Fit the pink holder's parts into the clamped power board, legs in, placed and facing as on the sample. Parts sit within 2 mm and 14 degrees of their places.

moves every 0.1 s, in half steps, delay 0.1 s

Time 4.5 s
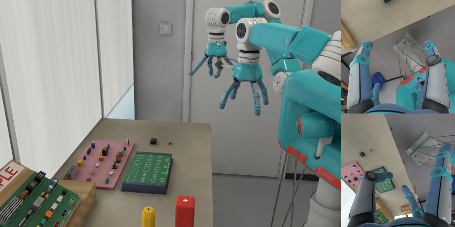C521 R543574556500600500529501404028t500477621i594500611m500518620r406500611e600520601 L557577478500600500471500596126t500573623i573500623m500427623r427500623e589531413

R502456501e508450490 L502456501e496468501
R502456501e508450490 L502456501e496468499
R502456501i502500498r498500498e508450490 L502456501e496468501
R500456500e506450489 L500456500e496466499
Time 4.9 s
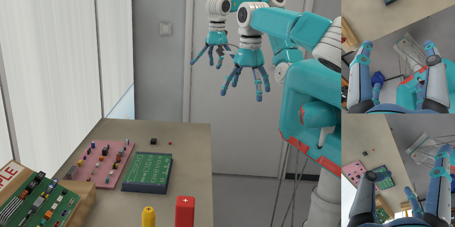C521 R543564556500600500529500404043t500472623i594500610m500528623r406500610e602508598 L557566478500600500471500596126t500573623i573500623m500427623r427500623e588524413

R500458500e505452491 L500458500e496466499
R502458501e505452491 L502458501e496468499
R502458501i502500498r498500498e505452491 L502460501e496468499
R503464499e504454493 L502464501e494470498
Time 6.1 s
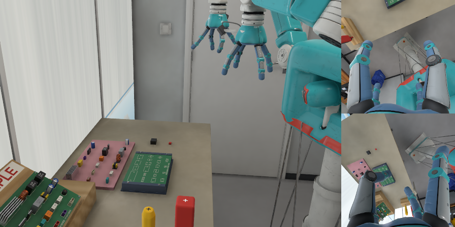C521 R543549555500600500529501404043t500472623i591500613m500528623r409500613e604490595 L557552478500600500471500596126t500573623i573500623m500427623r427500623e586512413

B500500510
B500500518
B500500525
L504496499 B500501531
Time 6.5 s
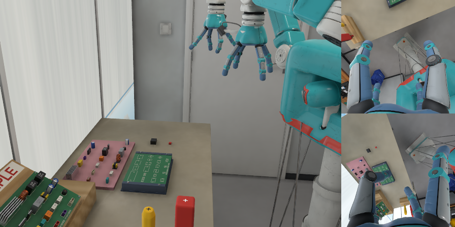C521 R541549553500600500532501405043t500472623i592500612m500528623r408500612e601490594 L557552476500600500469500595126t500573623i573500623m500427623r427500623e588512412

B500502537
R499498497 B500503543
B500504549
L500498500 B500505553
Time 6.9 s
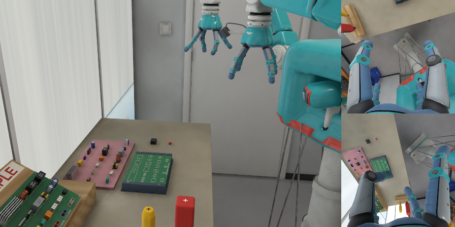C521 R535549543500600500541501409043t500472623i592500612m500528623r408500612e590490590 L558552468500600500459500591126t500573623i573500623m500427623r427500623e596512407

B500507558
B500508563
R501498498 L501498498 B500510568
B500512574
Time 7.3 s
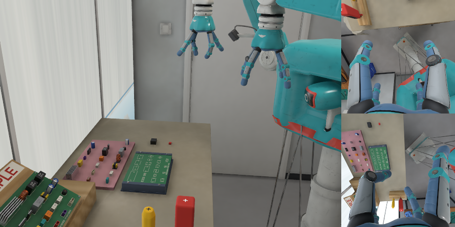C521 R526549523499600500558501418043t500472623i592500612m500528623r408500612e573490581 L563552454500600500443500582126t500573623i573500623m500427623r427500623e609512402

B501513577
B501515579
B501517579
R500498500 L502498501 B500519577
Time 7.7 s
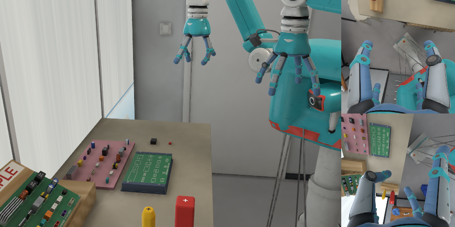C521 R519549495499600500575501434043t500472623i592500612m500528623r408500612e553490563 L572552436500600500425500566126t500573623i573500623m500427623r427500623e629512397

B500522575
B500524577
B500526580
R501498498 B499528580
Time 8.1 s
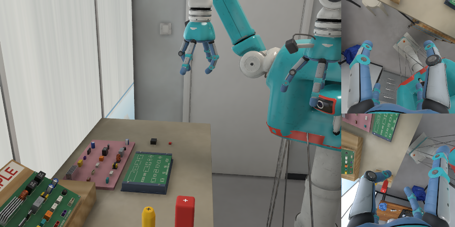C521 R520549465499600500589501454043t500472623i592500612m500528623r408500612e536490539 L585552421500600500411500546126t500573623i573500623m500427623r427500623e650512397

B499531578
B499534572
B499537567
B498539565
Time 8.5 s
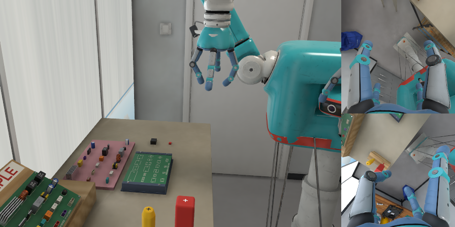C521 R527549434499600500598501479043t500472623i592500612m500528623r408500612e524489510 L602552409500600500402500521126t500573623i573500623m500427623r427500623e671512402

B498542560
R501496503 B497544559
B498547553
B498549553
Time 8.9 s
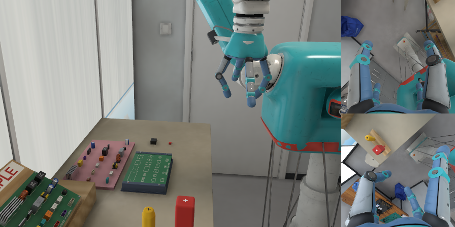C521 R538549412499600500600501498043t500472623i592500612m500529623r408500612e520489482 L616552402500600500400500502126t500573623i573500623m500427623r427500623e687512410

B498551553
B499552557
L500496506 B501553567
B505555559
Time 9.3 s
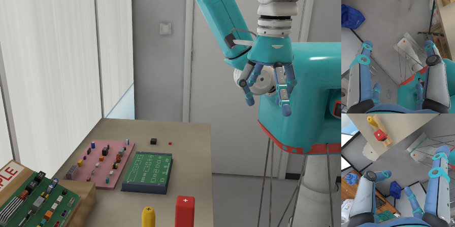C521 R550549399500600499599500515043t500472623i592500612m500529623r408500612e520489467 L628552401500600499401500486126t500573623i573500623m500427623r427500623e696512418

B507554537
R501500498 L501500496 B507552514
L485496508 B506554504
B505554503
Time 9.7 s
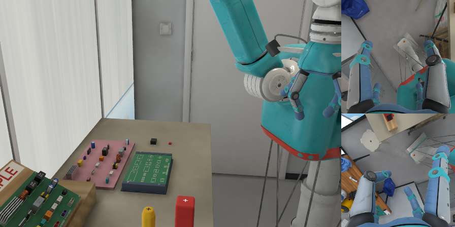C521 R564550385499600500596501528043t500472623i592500612m500529623r408500612e526489447 L642553398500600500404500472126t500573623i573500623m500427623r427500623e707512428

B504554506
hold
R499498497
hold
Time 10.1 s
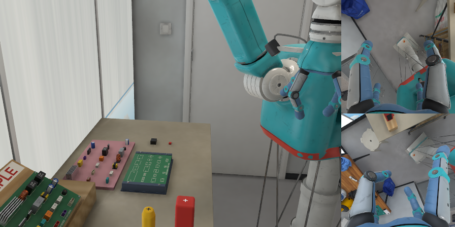C521 R565549385499600500596501529043t500472623i592500612m500529623r408500612e526490446 L643552398500600500404500472126t500573623i573500623m500427623r427500623e707512428

hold
hold
hold
hold
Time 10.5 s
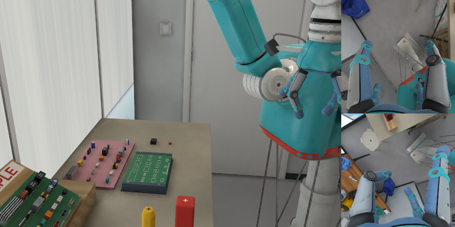C521 R565549385499600500596501529043t500472623i592500612m500529623r408500612e526490446 L643552398500600500404500471126t500573623i573500623m500427623r427500623e708512428

hold
hold
hold
B500500500
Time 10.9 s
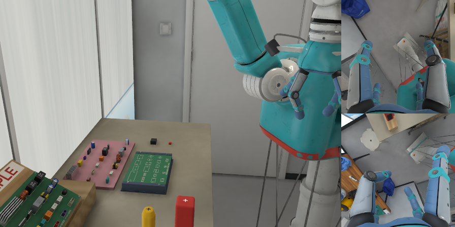C521 R565549385500600500596501529043t500472623i592500612m500529623r408500612e526490445 L643552399500600500404500471126t500573623i573500623m500427623r427500623e708512428

B497500498
B490501489
B483501481
B474498493
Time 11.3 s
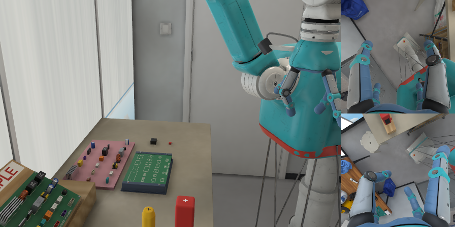C521 R562549390499600500596501526043t500472623i592500612m500529623r408500612e524489451 L640553401500600500403500474126t500573623i573500623m500427623r427500623e706512429

B466498486
B458498476
R497496508 B450498468
L495496509 B444498461
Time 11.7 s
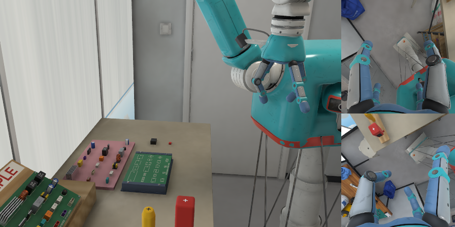C521 R554549409499600500598501522043t500472623i592500612m500529623r408500612e520490470 L632552417500600500402500479126t500573623i573500623m500427623r427500623e700512441

B439498454
B434498449
R499498502 L500498500 B431497445
B431498441
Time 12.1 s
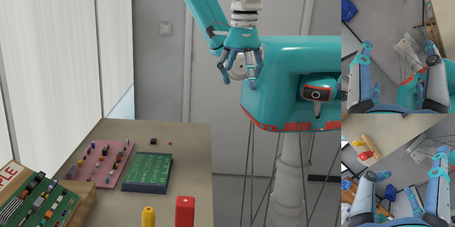C521 R542549440500600500599500514043t500472623i592500612m500529623r408500612e513490506 L621552441500600500401500487126t500573623i573500623m500427623r427500623e690512460

B430499435
B431499434
B434499435
B438499436
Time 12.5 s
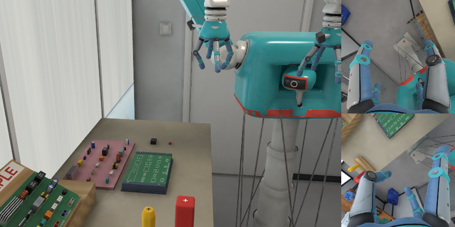C521 R530549485500600500600500501043t500472623i592500612m500529623r408500612e510490549 L608552476500600500400500500126t500573623i573500623m500427623r427500623e680512483

B442499438
B448499444
B455498448
B461498453
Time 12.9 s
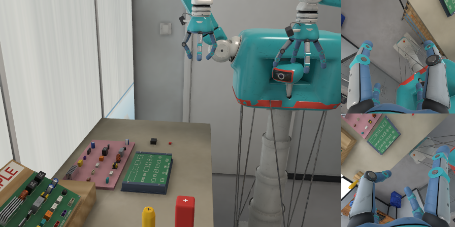C521 R524549519499600500600500490043t500472623i592500612m500529623r408500612e510490586 L600552501500600499401500510126t500573623i573500623m500427623r427500623e672512501

B470498458
B480498464
B489498473
R500498494
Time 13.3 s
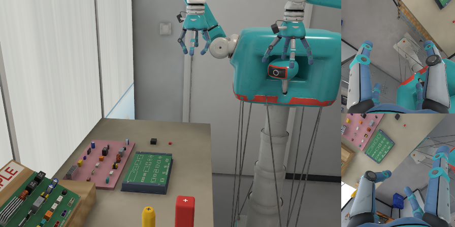C521 R521549537499600500599501483043t500472623i592500612m500529623r408500612e513490607 L596552515500600499402500517126t500573623i573500623m500427623r427500623e668512511

R502498494 L504498495
hold
L503496505
hold
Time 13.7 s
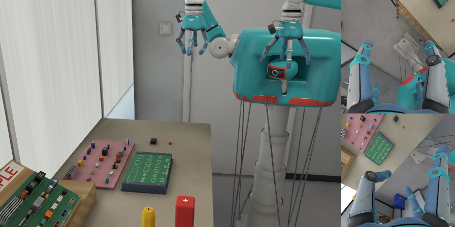C521 R520549539499600500598501481043t500472623i592500612m500529623r408500612e513490611 L595552514500600500402500519126t500573623i573500623m500427623r427500623e666512511

hold
hold
B500500500
hold
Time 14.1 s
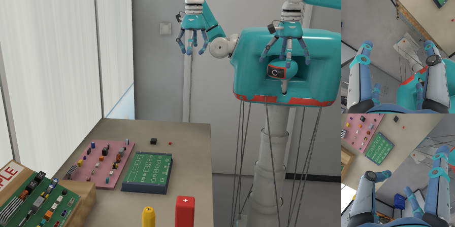C521 R520549539499600500598501481043t500472623i592500612m500529623r408500612e513490611 L595552515500600500402500519126t500573623i573500623m500427623r427500623e666512511

hold
hold
hold
R496486501500492500500t500505500m500496500e483510501
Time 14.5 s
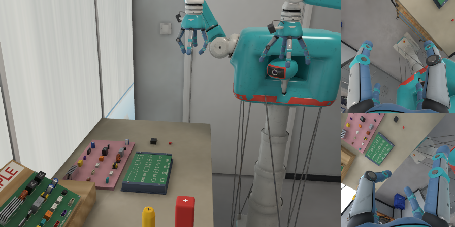C521 R520549539499600500598501481043t500472623i592500612m500529623r408500612e513490611 L595552515500600500402500519126t500573623i573500623m500427623r427500623e666512511

R486474504500480500500m500490500e462526500
R465478505500454500500t500505500m500495500e443542500
R446490505500428500500t500505500m500494500e439552500
R429504503500406500500t500502500m500498500
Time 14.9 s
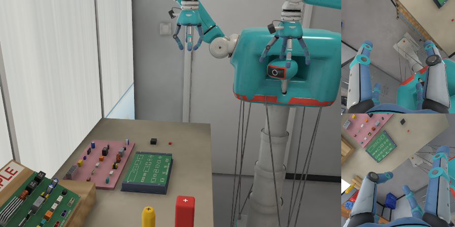C521 R514546540500600500600501506032t500477623i592500612m500522623r408500612e506495611 L595552515500600500402500519126t500573623i573500623m500427623r427500623e666512511

R420514505500394500500t500509496i503500497m500486494r497500497
R416524505498386499500t500503500i504500496m500497500r496500496
R417534508498386499500t500510496i503500497m500486494r497500497
R417544508499386502500t500498502i504500496m500504503r496500496
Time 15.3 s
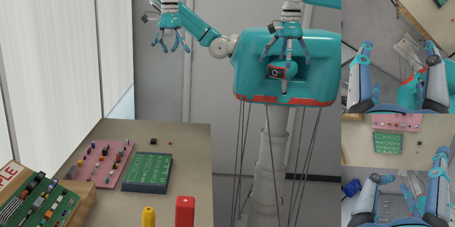C521 R497550540501600499565500576018t500483622i592500612m500515621r408500612e493509612 L595552515500600500402500519126t500573623i573500623m500427623r427500623e666512511

R418554506499386502500m500504502
R418566504499384502500m500507503
R416578505499384502500
R420590505499390502500e477564507
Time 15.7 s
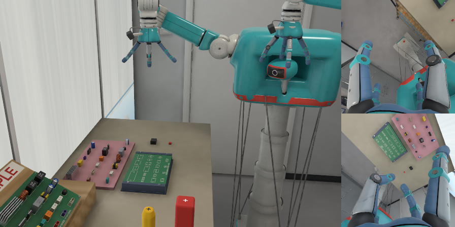C521 R479563542500600500486500599022t500482623i592500612m500517623r408500612e484524612 L595552515500600500402500519126t500573623i573500623m500427623r427500623e666512511

R425600504497396501500e483552507
R435606505498410499500e486548504
R443612506499420502500
R451616502499430502500
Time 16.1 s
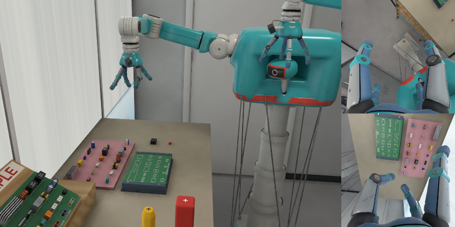C521 R465583543501600500428501570023t500482623i592500612m500518623r408500612e479536613 L595552515500600500402500519126t500573623i573500623m500427623r427500623e666512511

R458618500499442502500
R466622501497452501500
R473624504498462499500
R480622504500472500500
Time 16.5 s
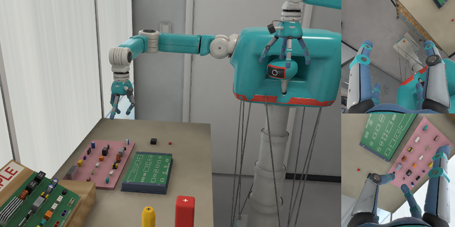C521 R455610543500600500405500531023t500482623i592500612m500518623r408500612e477552612 L595552515500600500402500519126t500573623i573500623m500427623r427500623e666512511

R487620502499478502500
R491608501499486502500
R496590501499494502500
R499566502
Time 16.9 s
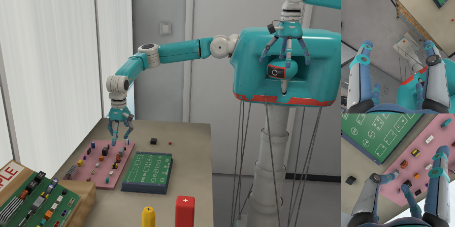C521 R451636543500600501401500514023t500482623i592500612m500518623r408500612e478568609 L595552515500600500402500519126t500573623i573500623m500427623r427500623e666512511

R499544502498498499500
R500522500
hold
hold
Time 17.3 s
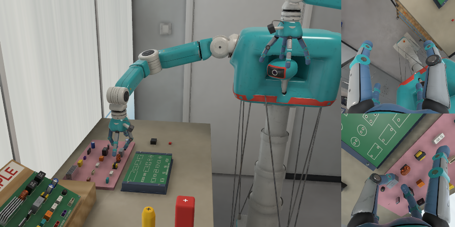C521 R451647543501600500401501513023t500482623i592500612m500518623r408500612e479575608 L595552515500600500402500519126t500573623i573500623m500427623r427500623e666512511

hold
hold
R498490499
R496484494501500503500
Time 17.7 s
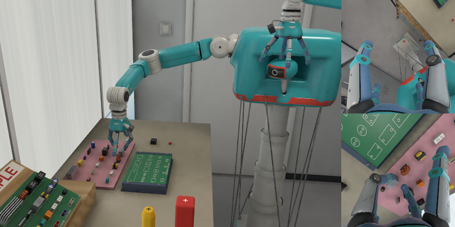C521 R451647543500600500401500513023t500482623i592500612m500518623r408500612e479575608 L595552515500600500402500519126t500573623i573500623m500427623r427500623e666512511

R494494481501498503500
R490510473501496503500
R492518480
R497518490499498502500
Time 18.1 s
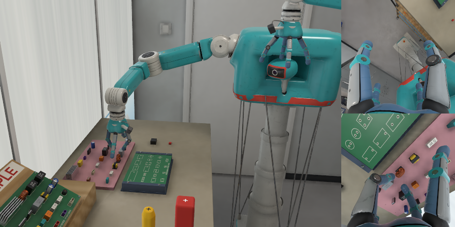C521 R449648539499600501401499511023t500482623i592500612m500518623r408500612e479576603 L595552515500600500402500519126t500573623i573500623m500427623r427500623e666512511

R500512500
hold
R499498502500500500500
hold
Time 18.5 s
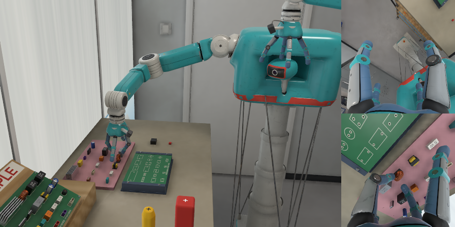C521 R449650538498600501401498510023t500482623i592500612m500518623r408500612e480578602 L595552515500600500402500519126t500573623i573500623m500427623r427500623e666512511

hold
hold
R499510502
R499524502501500498500t500505500m500496500
R500528500t500506500m500495500
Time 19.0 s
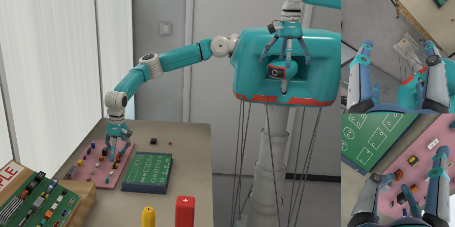C521 R449651538498600501401498510023t500482623i592500612m500518623r408500612e480579601 L595552515500600500402500519126t500573623i573500623m500427623r427500623e666512511

R500524500t500506500m500495500
R501514503t500506500m500495500
R499504502t500506500m500495500
Rt500506500m500495500
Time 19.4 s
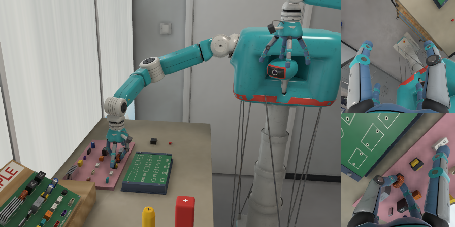C521 R449657538499600501401499510011t500488624i592500612m500513623r408500612e481582600 L595552515500600500402500519126t500573623i573500623m500427623r427500623e666512511

Rt500506500m500494500
Rt500502499m500497499
Rt500504497i503500498m500494496r497500498
Ri502500499r498500499
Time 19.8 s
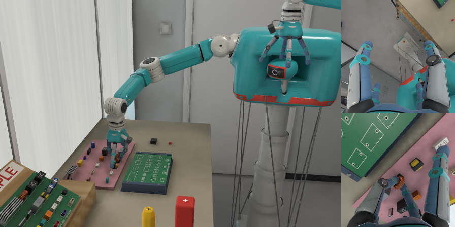C521 R449657538499600501401499510004t500492625i592500612m500510625r408500612e481582599 L595552515500600500402500519126t500573623i573500623m500427623r427500623e666512511

Rt500506498i500500499m500492497r500500499
Rt500506498i499500501m500493498r501500501
R501486503
R503474499e498496506
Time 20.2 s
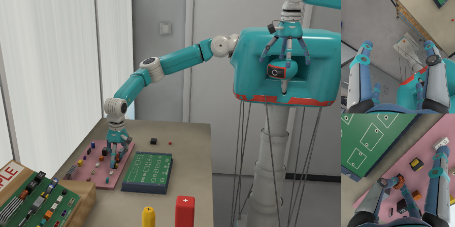C521 R449657538499600501401499510003t500493624i591500613m500509624r409500613e481582599 L595552515500600500402500519126t500573623i573500623m500427623r427500623e666512511

R513460487
R530450472
R551450450498500499500
R569460433
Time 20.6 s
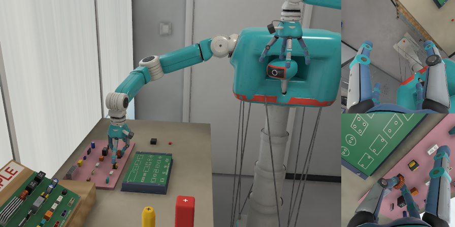C521 R452649535499600501401499510003t500493624i592500612m500509624r408500612e480579600 L595552515500600500402500519126t500573623i573500623m500427623r427500623e666512511

R571474429
R560488440
R541506461
R521514482
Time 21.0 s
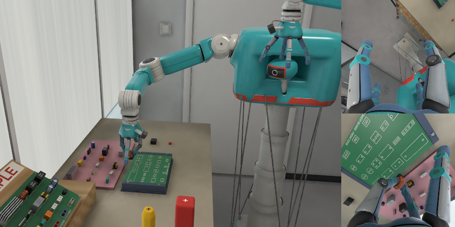C521 R466644521499600500401499510003t500493624i592500612m500509624r408500612e482581591 L595552515500600500402500519126t500573623i573500623m500427623r427500623e666512511

R508510494499500497500
R503502499
hold
hold
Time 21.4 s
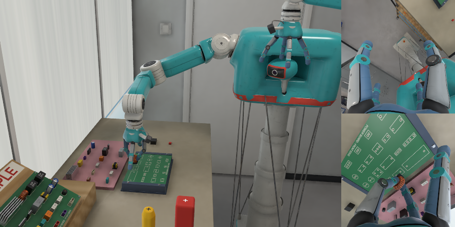C521 R469647518500600500401500511003t500493624i592500612m500509624r408500612e483583589 L595552515500600500402500519126t500573623i573500623m500427623r427500623e666512511

hold
R502506501500502506500
R502514501501502509500
R504516501
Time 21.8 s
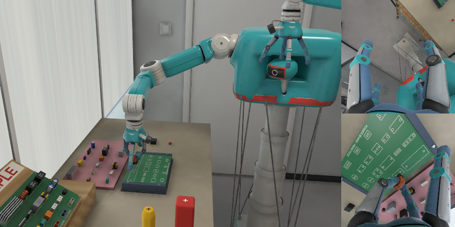C521 R469647518499600500401499511003t500493624i592500612m500509624r408500612e483583589 L595552515500600500402500519126t500573623i573500623m500427623r427500623e666512511

R500508500
R499502502499500502500
hold
hold
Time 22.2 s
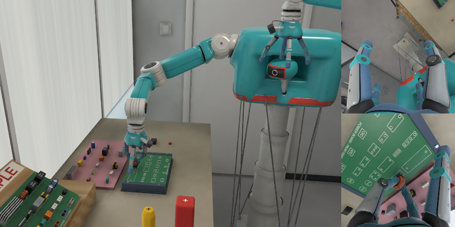C521 R469650518496600500401496511003t500493624i592500612m500509624r408500612e483584588 L595552515500600500402500519126t500573623i573500623m500427623r427500623e666512511

hold
hold
R501498503
R501500503502500501500
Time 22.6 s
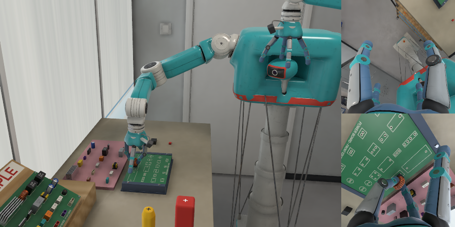C521 R469650518496600500401496511003t500493624i592500612m500509624r408500612e483584588 L595552515500600500402500519126t500573623i573500623m500427623r427500623e666512511

R501500503i499500500m500492496r501500500
R502502501
R501504503
R499506502i497500502r503500502
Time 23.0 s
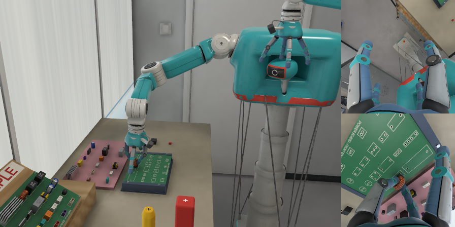C521 R469651518495600501401495511003t500493624i591500613m500509624r409500613e484584588 L595552515500600500402500519126t500573623i573500623m500427623r427500623e666512511

hold
hold
hold
hold
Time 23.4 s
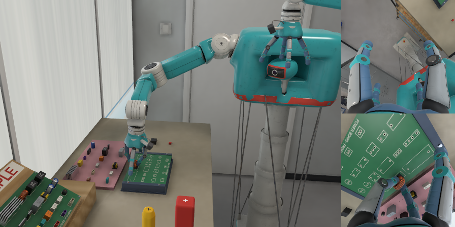C521 R469652518496600501401495511003t500493624i588500614m500509624r412500614e484585588 L595552515500600500402500519126t500573623i573500623m500427623r427500623e666512511

hold
R502500501499498502500t500502499m500496498
R502502501t500499500m500499500
Rt500498500m500502500
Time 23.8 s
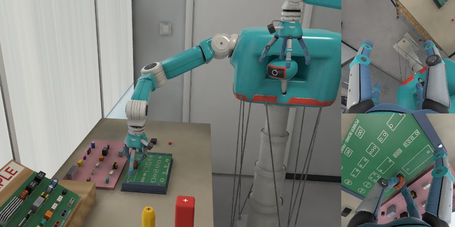C521 R469652518495600501401495511003t500493624i588500615m500509624r412500615e484585588 L595552515500600500402500519126t500573623i573500623m500427623r427500623e666512511

Rt500497500m500503500
Rt500496500m500504500
R499498502t500492499i502500498m500508499r498500498
Rt500492499i505500496m500506499r495500496
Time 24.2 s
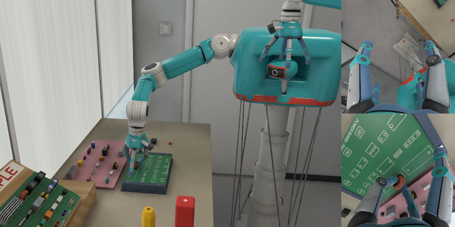C521 R469652518495600501401495510009t500490624i588500615m500512624r412500615e484585588 L595552515500600500402500519126t500573623i573500623m500427623r427500623e666512511

Rt500495499i506500496m500504499r494500496
Rm500501500
R499492502i504500497r496500497
R501478503
